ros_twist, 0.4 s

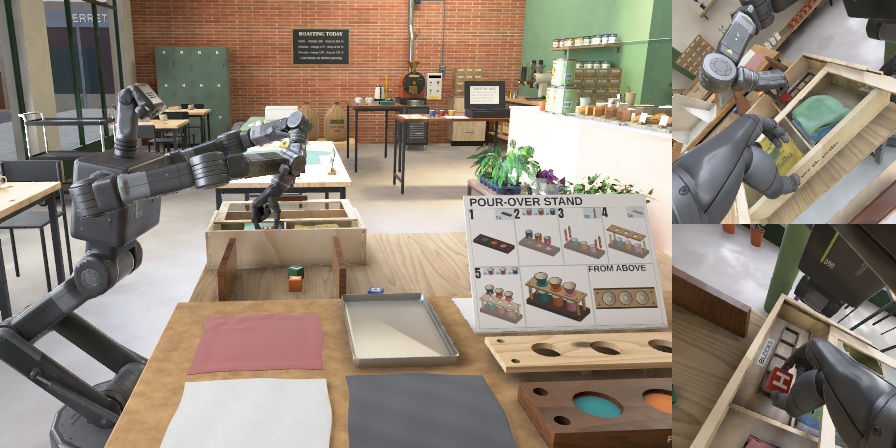R 493 20 907, 17 -18 -97, -98 -15 -15, 17, tips 16 25 124, 16 70 125, 6 45 63, -10 43 56, -22 42 50. L 517 291 1001, 0 0 -100, 1 100 0, 50, tips 15 -14 124, 23 -79 125, 6 -79 125, -10 -40 66, -21 -39 60. Base. Camera 899 -1699 1391, -11 96 -26, 99 11 0

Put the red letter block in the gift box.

right_twist: {linear: {x: 0.006, y: -0.009, z: -0.010}, angular: {x: 0.00, y: 0.00, z: 0.02}}
right_gripper: {position: 0.002}
right_thumb: {thumb_x: 0.000, thumb_y: 0.000, thumb_z: 0.000}
right_index: {index_x: 0.000, index_y: 0.000, index_z: 0.000}
right_middle: {middle_x: 0.000, middle_y: 0.000, middle_z: 0.000}
right_ring: {ring_x: 0.000, ring_y: 0.000, ring_z: 0.000}
right_little: {little_x: 0.000, little_y: 0.000, little_z: 0.000}
left_twist: {linear: {x: 0.000, y: 0.000, z: 0.000}, angular: {x: 0.00, y: 0.00, z: 0.00}}
left_gripper: {position: 0.050}
left_thumb: {thumb_x: 0.000, thumb_y: 0.000, thumb_z: 0.000}
left_index: {index_x: 0.000, index_y: 0.000, index_z: 0.000}
left_middle: {middle_x: 0.000, middle_y: 0.000, middle_z: 0.000}
left_ring: {ring_x: 0.000, ring_y: 0.000, ring_z: 0.000}
left_little: {little_x: 0.000, little_y: 0.000, little_z: 0.000}
cmd_vel: {linear: {x: 0.000, y: 0.000}, angular: {z: 0.000}}
